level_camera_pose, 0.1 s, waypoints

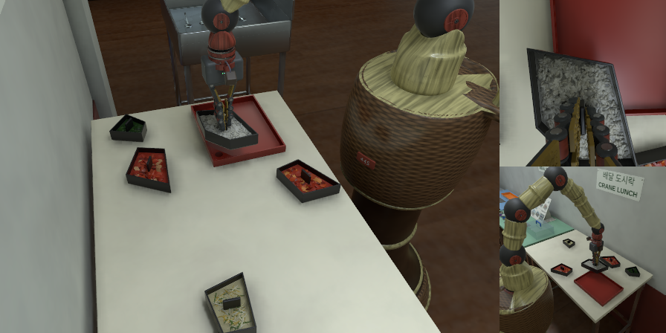R -63 624 876, 0 100 -1, 94 1 33, 5. Base. Camera 745, 0 67 74, 100 0 0
R484656469500600499594501533005 B500500500

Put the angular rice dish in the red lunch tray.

R485659481500600500595500533000
